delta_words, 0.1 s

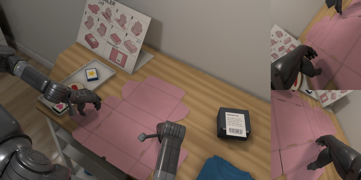R 100 1010 633, 6 100 -7, -12 8 99, 90, tips 15 -5 124, 22 101 125, 4 98 125, -13 98 122, -28 98 105. L -205 993 789, 3 100 9, -85 7 -53, 47, tips 15 -16 124, 21 -78 125, 4 -78 125, -12 -79 122, -28 -80 109. Base. Camera 1047, -1 74 68, 100 1 0

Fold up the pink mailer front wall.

R left 31 down 2 away 16 tipaway 1 ccw 14 tipleft 2 close 1t500500500i499498500m500500500r500500500l500500500 L left 6 up 3 near 58 tipaway 3 ccw 1 tipright 7 open 1t500500500i500500500m500501500l500500500 B500500500
